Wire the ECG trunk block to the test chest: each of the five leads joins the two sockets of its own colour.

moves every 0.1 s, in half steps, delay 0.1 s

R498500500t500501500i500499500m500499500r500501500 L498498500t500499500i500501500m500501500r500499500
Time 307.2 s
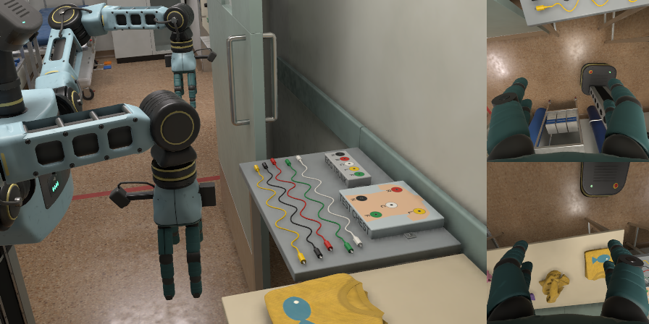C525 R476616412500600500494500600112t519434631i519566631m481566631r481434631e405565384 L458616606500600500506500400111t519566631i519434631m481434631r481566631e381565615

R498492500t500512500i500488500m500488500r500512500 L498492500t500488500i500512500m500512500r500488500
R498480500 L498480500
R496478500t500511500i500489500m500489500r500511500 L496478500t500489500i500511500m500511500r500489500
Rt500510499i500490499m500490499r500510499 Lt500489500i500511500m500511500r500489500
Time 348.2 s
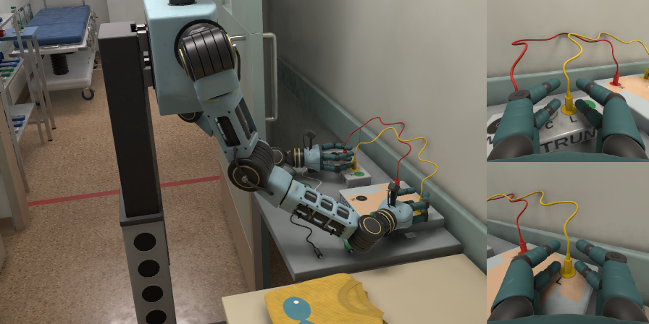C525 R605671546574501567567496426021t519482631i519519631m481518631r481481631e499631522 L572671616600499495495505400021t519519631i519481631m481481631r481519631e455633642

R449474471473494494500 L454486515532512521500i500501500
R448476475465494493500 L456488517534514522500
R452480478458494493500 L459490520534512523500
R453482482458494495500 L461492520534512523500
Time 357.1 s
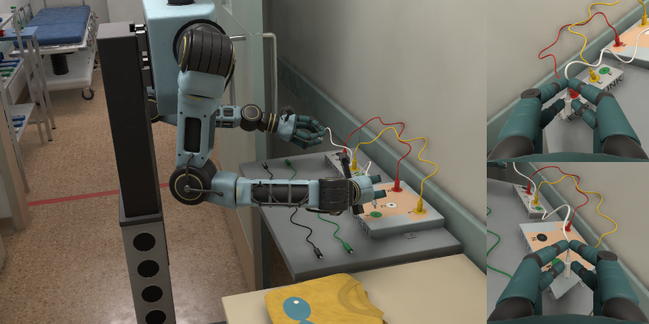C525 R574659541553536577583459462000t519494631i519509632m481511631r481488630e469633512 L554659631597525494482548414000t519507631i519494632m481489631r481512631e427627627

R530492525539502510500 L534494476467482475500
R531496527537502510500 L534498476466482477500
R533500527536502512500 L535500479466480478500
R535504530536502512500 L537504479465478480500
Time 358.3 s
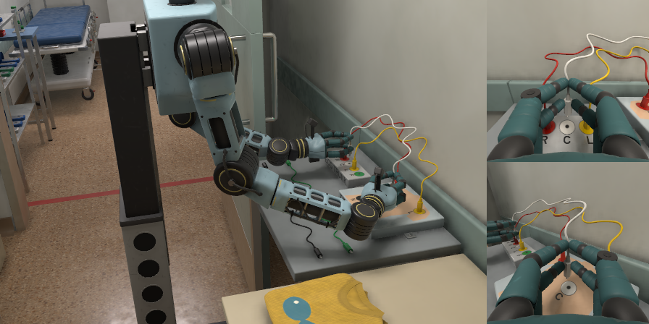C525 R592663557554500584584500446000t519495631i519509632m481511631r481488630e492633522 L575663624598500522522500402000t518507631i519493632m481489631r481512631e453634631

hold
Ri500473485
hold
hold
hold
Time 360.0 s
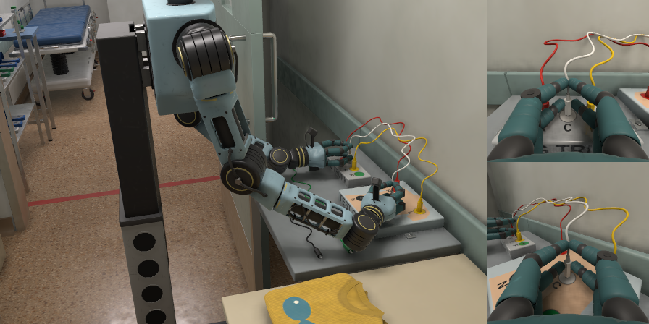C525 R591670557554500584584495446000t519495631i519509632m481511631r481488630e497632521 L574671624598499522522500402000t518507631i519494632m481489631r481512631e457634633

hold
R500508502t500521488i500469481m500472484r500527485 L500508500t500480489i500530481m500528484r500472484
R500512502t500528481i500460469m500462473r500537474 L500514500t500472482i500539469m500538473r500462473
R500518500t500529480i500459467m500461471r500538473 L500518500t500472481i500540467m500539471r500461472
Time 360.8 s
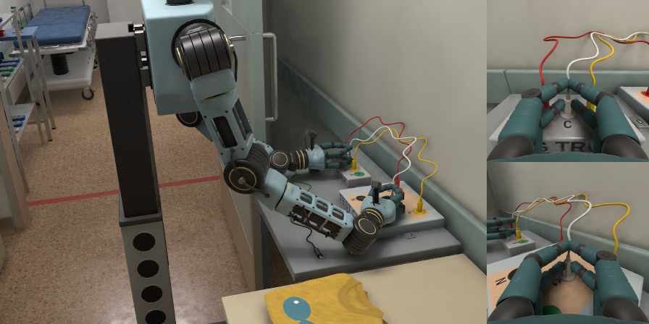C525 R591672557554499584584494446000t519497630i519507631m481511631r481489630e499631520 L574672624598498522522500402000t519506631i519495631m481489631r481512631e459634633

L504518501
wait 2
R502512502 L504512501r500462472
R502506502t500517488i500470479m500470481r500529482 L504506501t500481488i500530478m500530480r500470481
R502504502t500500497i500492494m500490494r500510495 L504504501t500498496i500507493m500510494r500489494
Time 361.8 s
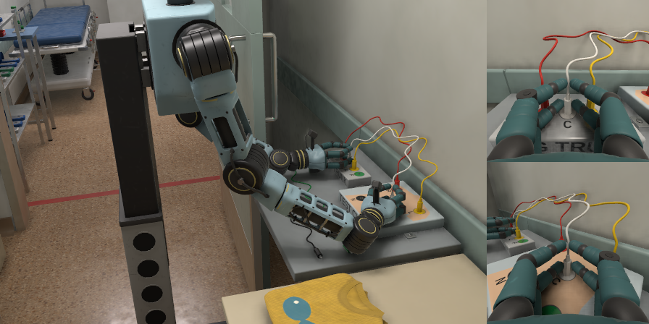C525 R592673556554500584584495446008t519487630i519511630m481514630r481485631e498632520 L574673624598500522522500402007t519513630i519489630m481486631r481514631e458634633

R472478470498500498500i500503500m500502500r500497500 L451478490502502500500t500501500m500498500r500502500
R458474458491498496500t500501500r500500499 L432472486507508506500
R452472455483498492500i500499500m500499500r500501500 L426472484514518511500t500499500i500501500m500501500r500499500
R450476457473496490500 L428474485521524517500
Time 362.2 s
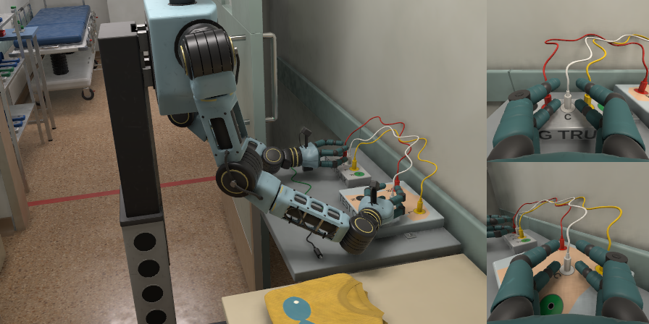C525 R588670552554502584584493446021t519481631i519519631m481519631r481480631e492633519 L568670623598501520520502402021t519519631i519481631m481481631r481519631e449634633

R449478461468496489500r500501500 L430478485525528519500
R448482465463496490500 L433482488526528520500
R450482467461498490500 L435484488526530522500
R449486469461498490500 L437486489526528522500
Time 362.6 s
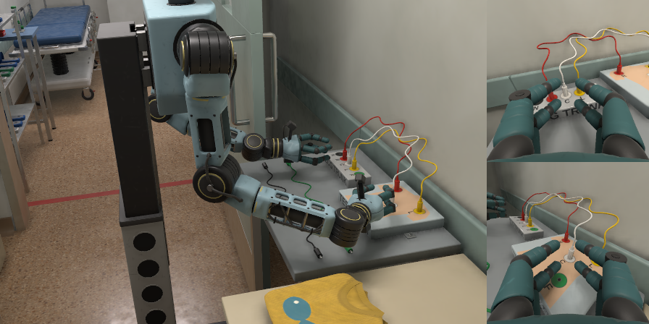C525 R579666544552515584585479451021t519481631i519518631m481518631r481482631e480634515 L555666620599512505503517401020t519518631i519482631m481482631r481518631e433630636

R447488470461498490500 L439486491526528522500
R447490470461498492500 L442488494526526522500
R448492473461500492500 L445490499524526521500e449466430
R450494473460500494500 L446494503526524522500e461466431
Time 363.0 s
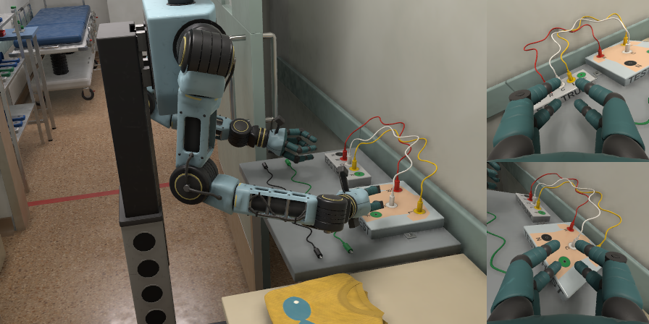C525 R570664539553532578583463459020t519481631i519518631m481518631r481482631e468633512 L544664618596526491483531407019t519518631i519482631m481482631r481518631e420624629

R452496476460500496500e441482498 L447498507528524524500
R452496476462500498500 L451500510527524526500
R454500478461502500500 L452500512527522528500
R454502478461502502500 L456502515527522528500
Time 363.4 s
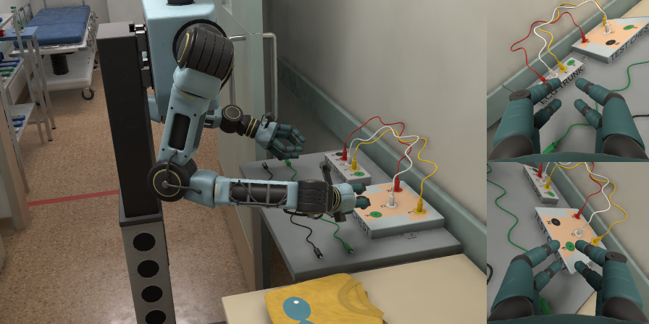C525 R561664534554549568582451470020t519481631i519518631m481518631r481482631e457629511 L535663618589542482464542417019t519518631i519482631m481482631r481518631e414618618

R455502480460502504500 L457504518527522528500
R455504480460502506500 L461504520526520530500
R459506481461500510500 L463504523526520530500
R461508482463500513500 L466506524526520532500
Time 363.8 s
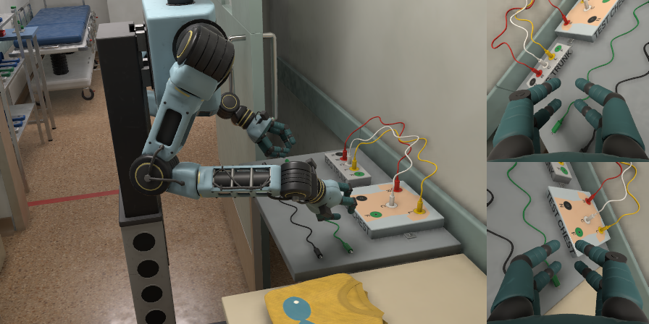C525 R553665529554565553582447481020t519481631i519518631m481518631r481482631e448625511 L527664621577560479445547431019t519518631i519482631m481482631r481518631e412615616

R463508480464500517500 L468508524524518534500
R467510483463498519500 L473510523524518534500
R470510486465498521500 L475510523523518536500
R474512488468496524500 L479512522523518536500
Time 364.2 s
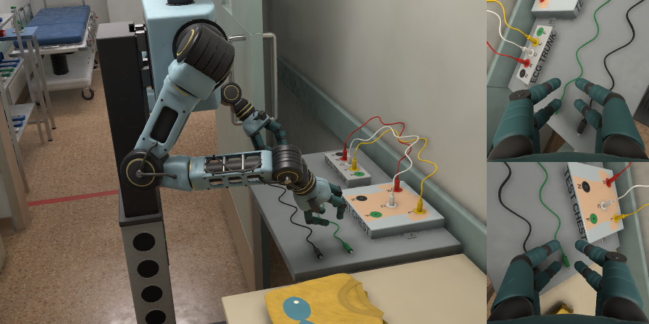C525 R546666525547580537587451493020t519481631i519518631m481518631r481482631e444623511 L520666625561577482429544445019t519518631i519482631m481482631r481518631e413617617

R476512489470496526500e523514499 L481514523521516537500
R480514490471494529500e534520495 L483514521521516537500
R484516490473492531500e543522491 L486514519518516539500
R485516493475490532500e550524486 L488516516518516539500
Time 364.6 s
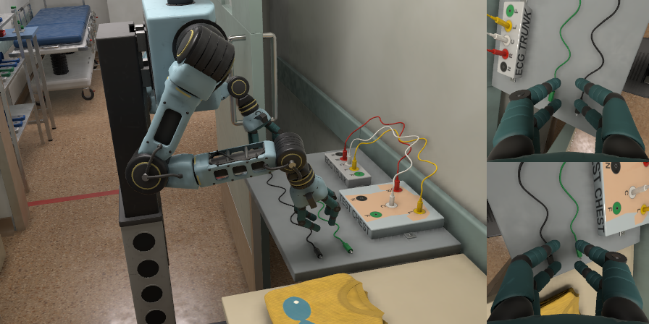C525 R541669523534592521594465504020t519481631i519518631m481518631r481482631e447625510 L516668629541590488415533459019t519518631i519482631m481482631r481518631e419622622

R489516494477488532500e554524485 L491518514516516538500
R491516494477486532500 L492518511516516540500
R493516496479486530500 L494518509515516538500
R495518497484488527500 L495518505511514533500
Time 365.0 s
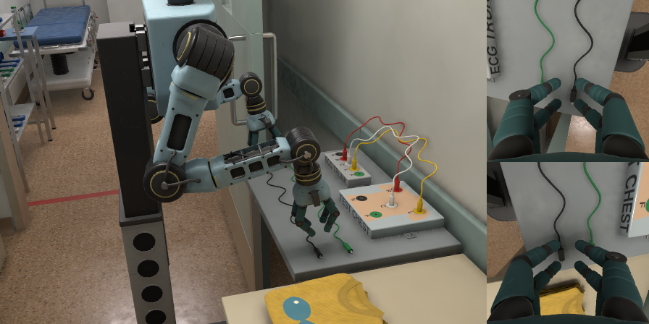C525 R539672521514599508598485515020t519481631i519518631m481518631r481482631e456629508 L513672632518598495406515470019t519518631i519482631m481482631r481518631e429628627

R496518499488490520500 L497520504507512524500
R496512499 L498514502505506515500
hold
hold
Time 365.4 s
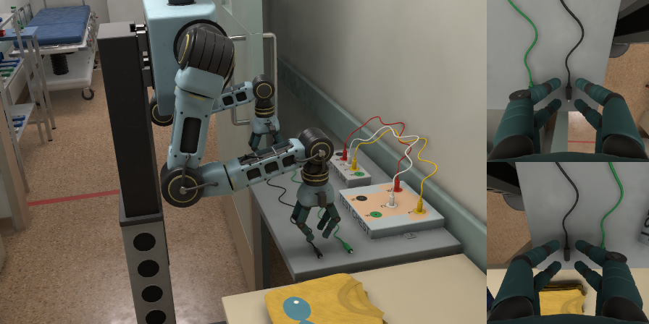C525 R538675521501600500598499522020t519481631i519518631m481518631r481482631e463631506 L513675633501600500403501478019t519518631i519482631m481482631r481518631e437631630

hold
hold
hold
hold
R498522502 L498522500500502500500
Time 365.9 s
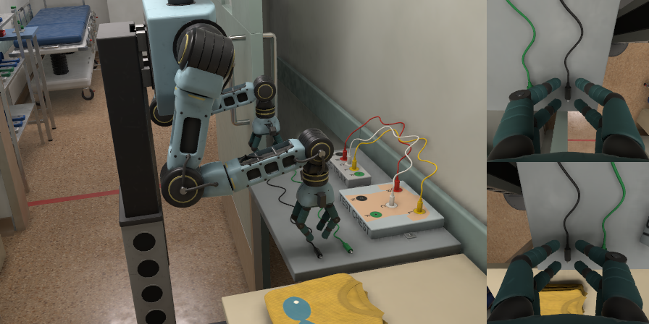C525 R537675521501600500598500522020t519481631i519518631m481518631r481482631e463631506 L512675633500600500403500478019t519518631i519482631m481482631r481518631e437631630

R498542502500502500500 L498542500
R498548502 L498548500
R500540502500502500500 L498540500
R500528502 L498528500
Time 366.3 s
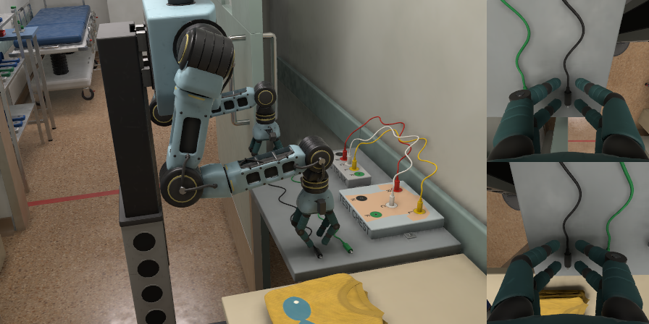C525 R537681521500600500598500521020t519481631i519518631m481518631r481482631e462631506 L512681633500600500402500478019t519518631i519482631m481482631r481518631e437631630

R500522500t500505500i500495500m500495500r500504500 L498522500t500495500i500505500m500505500r500495500
R498518500 L498518500
R498514500t500505500m500495500r500504500 L498514500t500495500m500505500r500495500
R498512500t500505500i500495500m500495500r500504500 L498512500t500495500i500505500m500505500r500495500
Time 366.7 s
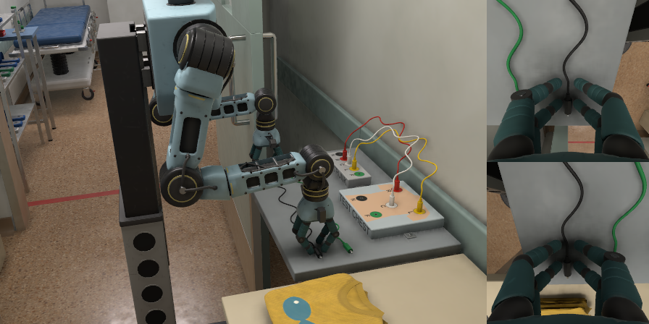C525 R537685521500600500598500521014t519485631i519515631m481515631r481484631e462631507 L512685633500600500402500478013t519515631i519485631m481485631r481515631e436631630

Rt500505500i500495500m500495500r500504500 Lt500495500i500505500m500505500r500495500
R502514500t500505500m500499500r500502500 L502514500t500495500m500501500r500500499
Rt500505500i500495500r500499500 Lt500495500i500505500r500501500
Rt500505500i500495500 Lt500495500i500505500
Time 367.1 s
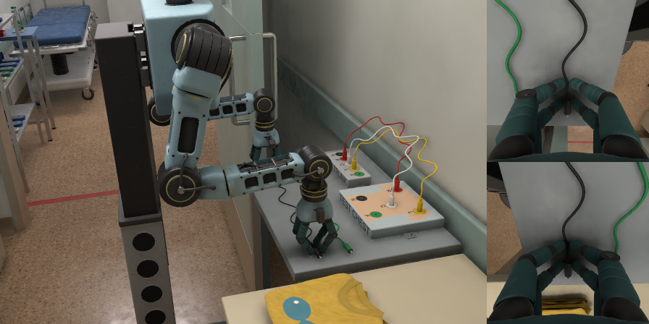C525 R537685521501600500598499521004t519490631i519510631m481513631r481486631e462631507 L512685633500600501402501479003t519510631i519490631m481486632r481513631e436631630

hold
Rt500505500i500495500 L502514500t500495500i500505500
Rt500505500i500494500 Lt500494500i500506500
Rt500506500
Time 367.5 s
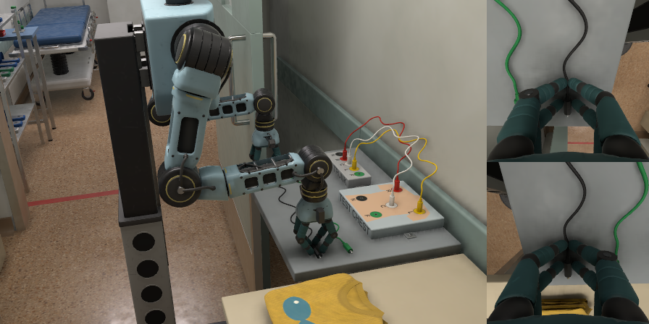C525 R537685521501600501598499521000t519492631i519508631m481514631r481485631e462631507 L512685633501600500402500479000t519507632i519492632m481485631r481514631e436631630

Rt500502499i500497499 Lt500495498i500508497m500507498r500494498
Rt500508496i500488494m500489496r500510496 Lt500488494i500518491m500517493r500483493
Rt500514493i500479489m500480492r500519492 Lt500482490i500526485m500525488r500475488
Rt500519490i500473484m500475487r500525488 L502516500502500500500t500481490i500527484m500525487r500475487
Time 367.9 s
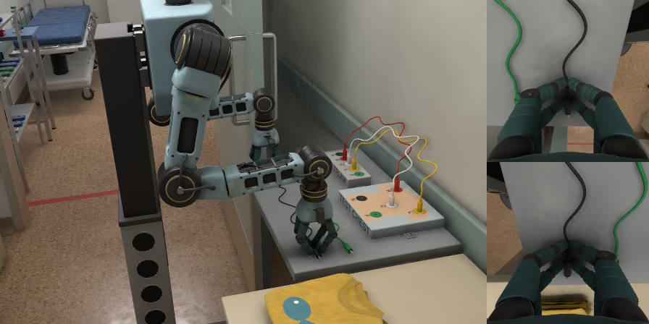C525 R537685521501600501598499521000t519492632i519508632m481513631r481486631e463631507 L512685633501600499402500478000t519507632i519492632m481487631r481513631e436631630

Ri500473485
hold
L502514500
R502506500501502496500 L504506501498496498500
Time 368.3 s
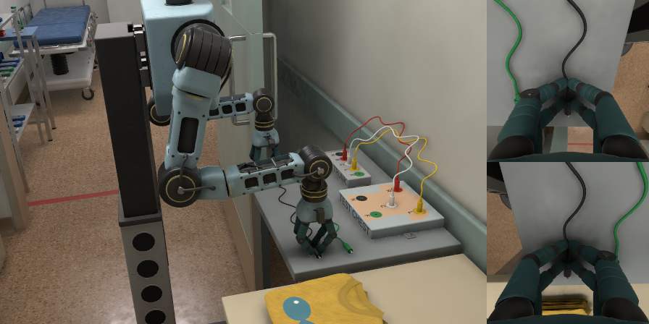C525 R537685521501600501598499521000t519493631i519508631m481511631r481487630e462631507 L512685633501600499402501479000t519507632i519492632m481488631r481512631e436631630

R504496503504506489500 L504498501496494491500
R503484505509510477500 L504490501490488481500
R503474507513512468500 L504482501485484472500
R500468508516512461500 L502476500483480466500
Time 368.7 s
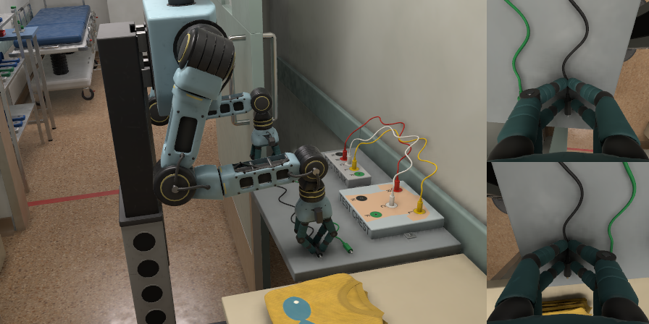C525 R538684522509600504598491517000t519493631i519508632m481511631r481488630e459630507 L513685633508600495404507474000t519507632i519492632m481488631r481512631e433630630

R500466510519510459500 L502474500483480464500
R503468513523508460500i500474485 L504474501483480464500
R508468518524506462500 L508476500483480466500
R514470521526504463500 L511476498481482465500
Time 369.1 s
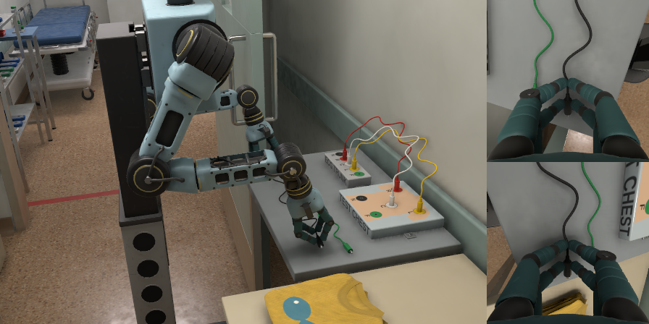C525 R539678524533593515594466508000t519493631i519508632m481511631r481488630e446624507 L514680633530594487411523461000t519506632i519492632m481488631r481512631e424626626

R515470526530504465500 L513478499481482465500
R518470530533500468500 L515478499481482463500
R520470533535498471500 L517478497481482463500
R523472536538496475500 L519478496479484463500
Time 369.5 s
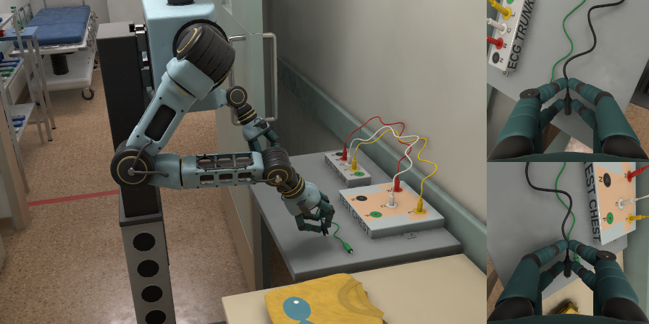C525 R542672529551580531585447499000t519493631i519508632m481511631r481488630e439619507 L517675632551584481423536448000t519506632i519492632m481488631r481512631e417621622

R527474538541496482500 L521478496479484465500e478480489
R530476541544496487500e520510474 L523480497477486464500e482486496
R534476544545494491500e530516476 L527480498477486464500e487490503
R536480544546494495500 L531480498477486464500
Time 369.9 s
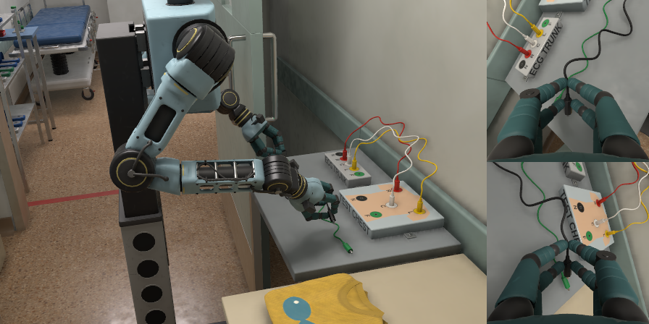C525 R547667537559564550578439486000t519493631i519508632m481511631r481488630e440619502 L521671631570567477437543436000t519506632i519492632m481488631r481512631e413617620

R536480542545494499500 L533480499476486466500
R536484540544494503500 L537482500476488468500
R536486540544496505500 L538482502476488468500
R536488540545496508500 L542484503474490470500
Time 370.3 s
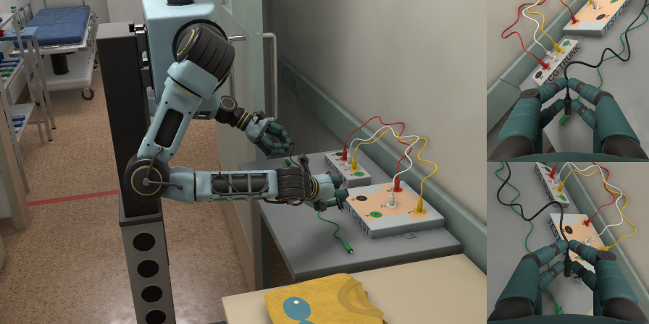C525 R553663545557548567579445472000t519493631i519508632m481511631r481488630e447623499 L528667631584548474452545425000t519506632i519492632m481488631r481512631e412617623

R536490540545498509500 L547484508473490472500
R537492538545498511500 L555482512471490473500
R537494538544500513500 L564482516468492475500
R535498536542500515500 L573484522466492477500
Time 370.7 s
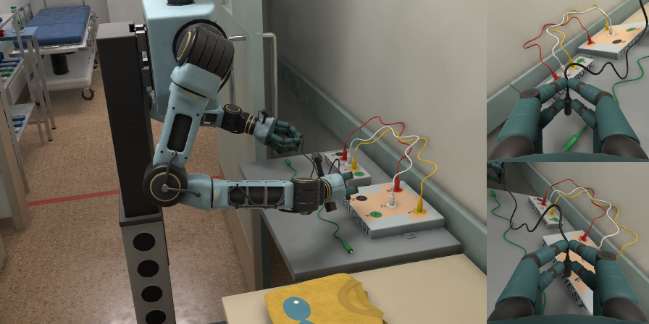C525 R560661552553531579582460460000t519493631i519508632m481511631r481488630e455627501 L537664633592528474464538415000t519506632i519492632m481488631r481512631e417621626

R535500536542502515500 L580486529464492478500
R533502536542502515500 L585490534461492482500
R533504536541504517500 L588494539458492485500
R532506533541504517500 L590500539459490489500
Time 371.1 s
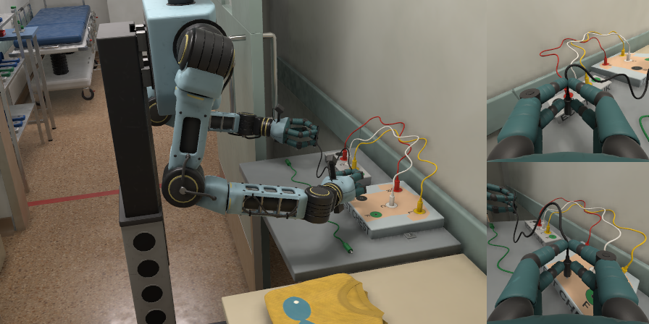C525 R567661559552514584585480451000t519493631i519508632m481511631r481488630e464631506 L552661638596510473472522407000t519506632i519492632m481488631r481512631e430629625

R530508533539506516500 L589504535460490494500
R528510534528504512500 L577510522470492498500
R525512536515502507500 L561514511
R517510526 L536510503494498501500
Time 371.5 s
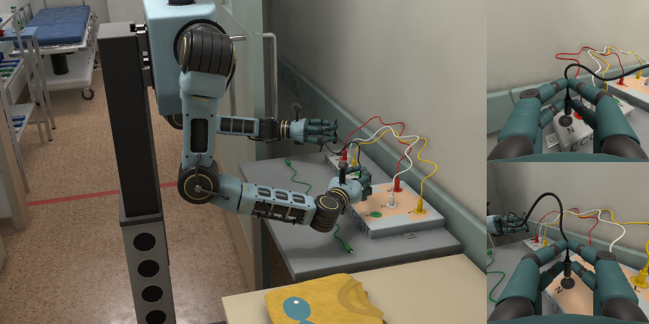C525 R572662565553500584584499447000t519493631i519508632m481511631r481488630e471633514 L567662644597500477477501403000t518506632i519492632m481488631r481512631e447633627

L515504499
hold
R496498499
hold
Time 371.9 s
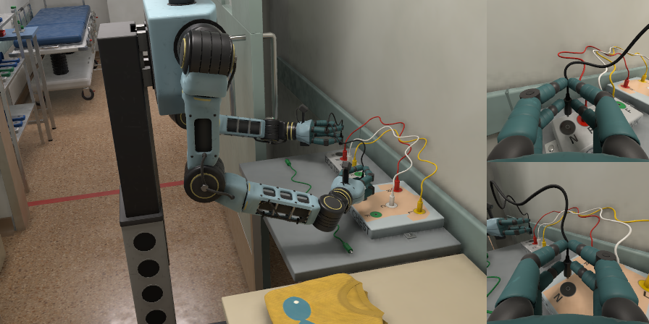C525 R574663567554500584584500446000t519493631i519508632m481511631r481488630e474634516 L570663644597500478478500403000t518506632i519492632m481488631r481512631e452634627

hold
hold
hold
hold
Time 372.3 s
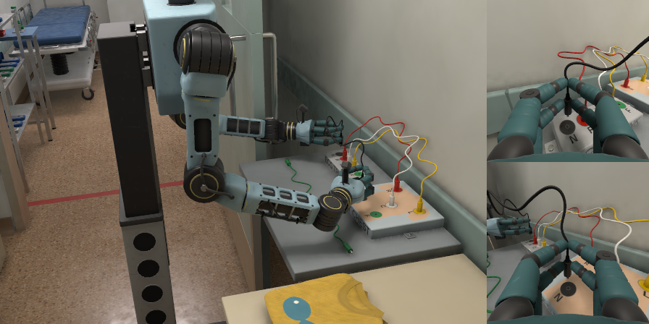C525 R574663568554500584584500446000t519493631i519508632m481511631r481488630e474634516 L570663644597500478478500403000t518506632i519492632m481488631r481512631e452634627

hold
hold
hold
R498510498500500498500 L498510500502500498500
R499522496503500496500 L498522500
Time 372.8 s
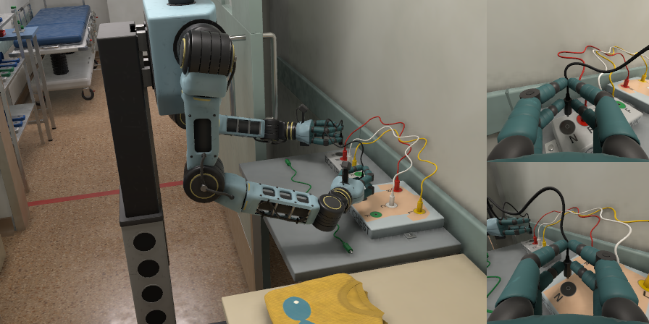C525 R574663567554500584584500446000t519493631i519508632m481511631r481488630e474634516 L570663644597500478478500403000t518506632i519492632m481488631r481512631e452634627

R498528498 L498528500502500498500
R498528500 L498528500
R498522500 L496522499
R498516500 L498518500
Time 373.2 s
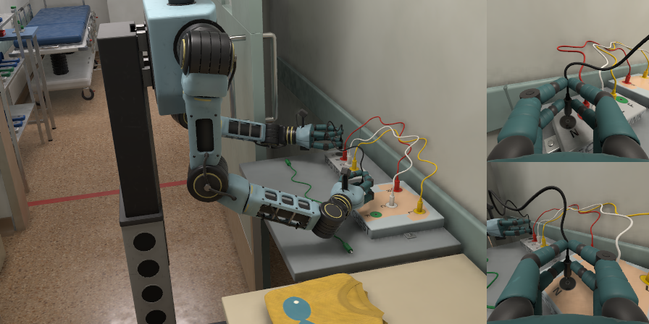C525 R574668567554498584584499446000t519493631i519508632m481511631r481488630e476634517 L570668644597499478478501403000t518506632i519492632m481488631r481512631e455634627

R496514499 L498514500
R498512500 L498512500
hold
hold
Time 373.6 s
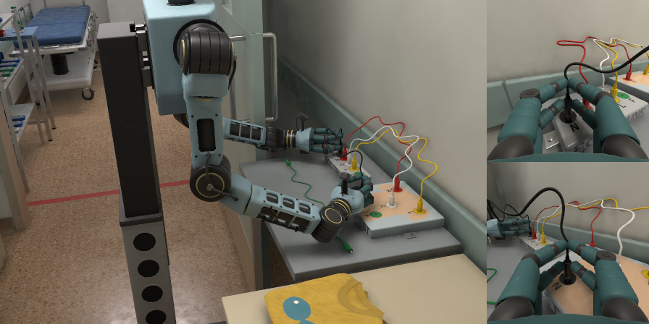C525 R574670567554498584584499446000t519493631i519508632m481511631r481488630e478634517 L570670644597499478478502403000t518506632i519492632m481488631r481512631e456634627

hold
R500508500t500521488i500470481m500473484r500527485 L500510500t500479488i500531481m500528484r500472484
R500514500t500529482i500461470m500463474r500537475 L500514500t500472481i500540469m500538473r500462473
R500518500t500529481i500459468m500462472r500538473 L500518500t500471480i500541467m500539471r500461471
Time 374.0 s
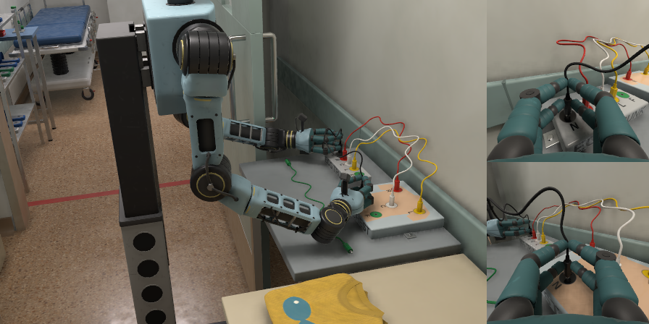C525 R574671567554498584584499446000t519493631i519508632m481511631r481488630e478634517 L570671644597499478478502403000t518506632i519492632m481488631r481512631e457634627

R500520500i500459467m500462471 L502520500
R502522502 L502524500m500539471
R504524503 L504524501
L504524501
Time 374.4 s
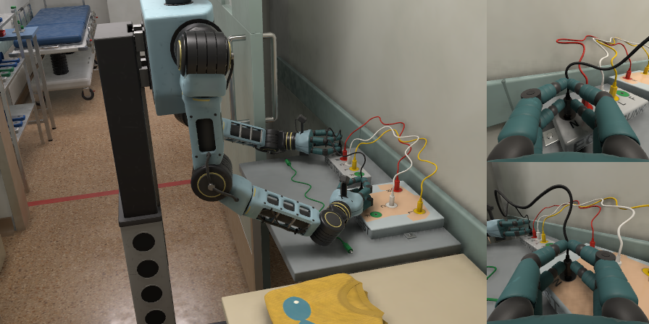C525 R573672567554497584584498446000t519493631i519507631m481511631r481489630e480634518 L570671644597498478478502403000t518504630i519494631m481489631r481511631e458634627

Ri500461468
hold
hold
hold
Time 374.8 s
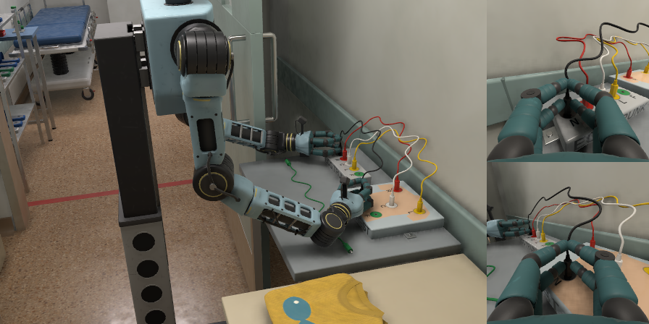C525 R574672567554497584584498446000t519495631i519506631m481511631r481489630e481634518 L570672644597498478478502403000t518504630i519494631m481489631r481510630e459634627

hold
hold
hold
hold
